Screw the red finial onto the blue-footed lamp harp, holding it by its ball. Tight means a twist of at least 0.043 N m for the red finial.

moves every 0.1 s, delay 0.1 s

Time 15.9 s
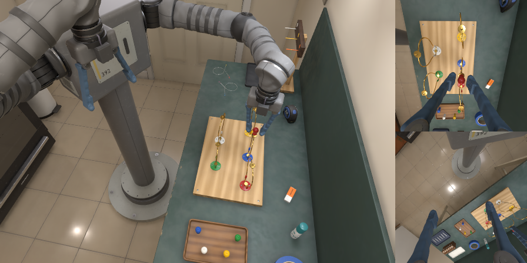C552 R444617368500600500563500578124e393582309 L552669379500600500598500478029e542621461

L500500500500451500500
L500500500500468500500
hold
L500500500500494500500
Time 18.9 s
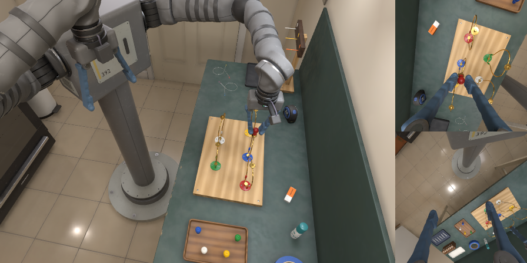C552 R444617368500600500563500578124e393582309 L552669379500600500401500516019e541602462

L500500502500570500500
L500500502501570500500
L501500502501569500500
L501500502501569500500
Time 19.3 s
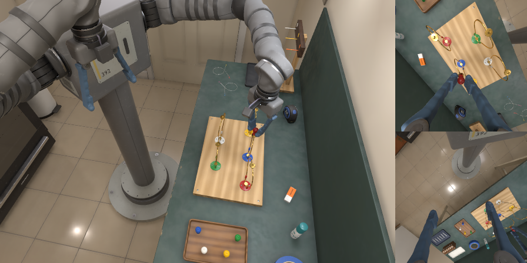C552 R444617368500600500563500578124e393582309 L551669379500600499446501584019e541600462

L501500501500569500500
L501500501500569500500
L501500501500566500510
L501500501500551500500
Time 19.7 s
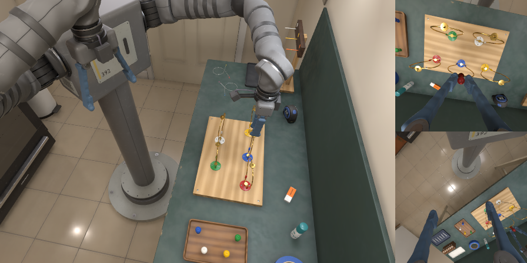C552 R444617368500600500563500578124e393582309 L551669379500600500525500597019e540597462

L501500501500533500500
L501500500500517499500
hold
L500500500
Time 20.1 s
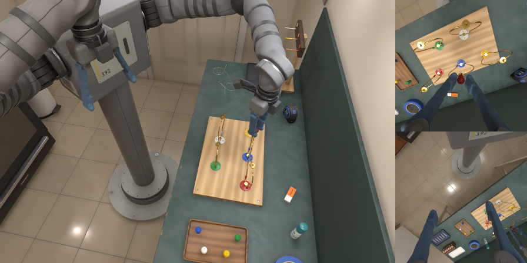C552 R444617368500600500563500578124e393582309 L552669379500600500567500574029e540596462

hold
hold
hold
hold
L500500500500477501500
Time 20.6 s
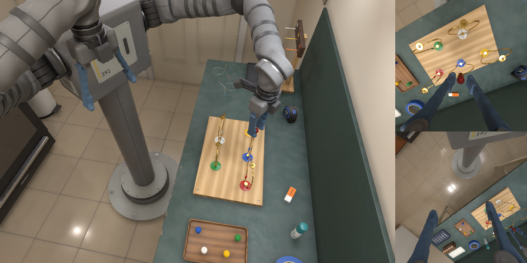C552 R444617368500600500563500578124e393582309 L552669379500600500569500573029e540596462

L500500500500453501500
L500500500500437500500
L500500500500432500500
L500500500500431500500e502509500
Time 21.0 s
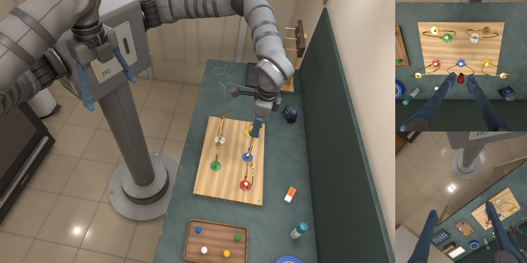C552 R444617368500600500563500578124e393582309 L552669379500600500523500597029e540597462

L500500500500430500500e502510500
L500500500500430500500e502510500
L500500500500430500500e502509500
L500500500500431500500
